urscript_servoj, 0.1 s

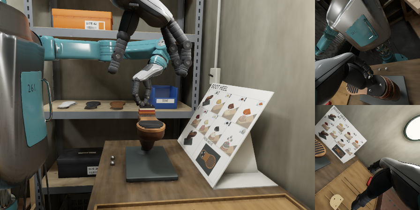R joints 68 72 -26 135 -101 102 -128, 387 -310 318, 0 0 -100, 100 0 0, 96, tips 15 -12 123, 21 106 124, 4 106 125. L joints 97 24 -89 72 128 -97 -97, 451 101 202, -1 -1 -100, 85 53 -1, 11, tips 15 -31 125, 24 -57 126, 6 -57 126. Torso joints 344. Base. Camera 308 -702 314, 24 96 -15, 97 -24 2
servoj([1.1907, 1.2536, -0.4602, 2.3580, -1.7706, 1.7763, -2.2356]) # right
rq_move(0) # right
set_thumb([0.015, -0.012, 0.123]) # right
set_index([0.021, 0.106, 0.124]) # right
set_middle([0.004, 0.106, 0.125]) # right
servoj([1.6865, 0.4142, -1.5578, 1.2602, 2.2333, -1.6864, -1.6957]) # left
rq_move(227) # left
set_thumb([0.015, -0.031, 0.125]) # left
set_index([0.024, -0.057, 0.126]) # left
set_middle([0.006, -0.057, 0.126]) # left
set_torso([0.344])
set_base([0.000, 0.000, 0.0000])

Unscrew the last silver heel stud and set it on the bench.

servoj([1.1908, 1.2546, -0.4589, 2.3585, -1.7692, 1.7760, -2.2354]) # right
servoj([1.6877, 0.4320, -1.5609, 1.2907, 2.2254, -1.6500, -1.6403]) # left
rq_move(255) # left
set_thumb([0.016, -0.045, 0.122]) # left
set_index([0.023, -0.055, 0.124]) # left
set_middle([0.006, -0.055, 0.124]) # left
